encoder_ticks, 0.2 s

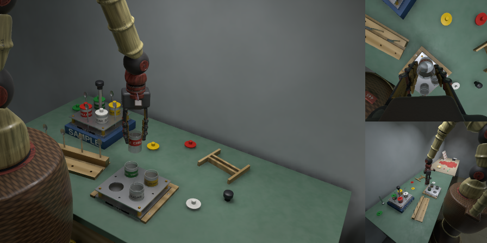R joints 4 12 39 104 1 24 -59, 494 -33 181, 1 0 -100, 81 -59 1, 47. Torso joints 384. Base. Camera -297 -838 896, 69 52 -50, 64 -77 8
2097,2188,2495,3231,2054,2318,1381,47,384,0,0,2048

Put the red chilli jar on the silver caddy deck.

2129,2132,2519,3303,2049,2284,1353,44,384,0,0,2048
